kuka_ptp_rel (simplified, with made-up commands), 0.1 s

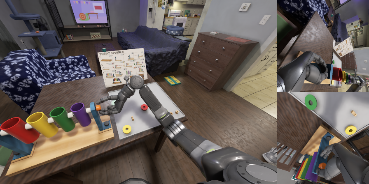R joints 46 14 -23 96 80 -96 142, 480 17 187, -2 100 0, -14 -1 -99, 40, tips 15 18 124, 23 73 125, 6 74 125, -10 40 66, -21 39 59. L joints 14 77 -13 80 148 -64 33, 462 403 201, 1 -100 0, -82 -1 57, 16, tips 15 -32 124, 23 -62 125, 6 -63 125, -10 -43 56, -22 -42 51. Torso joints 235. Base. Head -21 37. Camera 120 -29 580, 69 -29 -67, -36 -93 4

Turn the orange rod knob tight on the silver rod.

R: PTP_REL {A1 -0.50, A2 0.27, A3 0.01, A4 2.10, A5 -0.15, A6 -0.19, A7 1.41}
R: GRIP(37.2)
L: PTP_REL {A1 -0.07, A2 0.04, A3 0.04, A4 0.05, A5 0.04, A6 0.04, A7 -0.02}
L: GRIP(0.6)
L: SET_thumb({thumb_x 0.0, thumb_y -2.8, thumb_z -1.0})
L: SET_index({index_x -0.1, index_y 1.1, index_z -1.0})
L: SET_middle({middle_x 0.0, middle_y 1.0, middle_z -1.0})
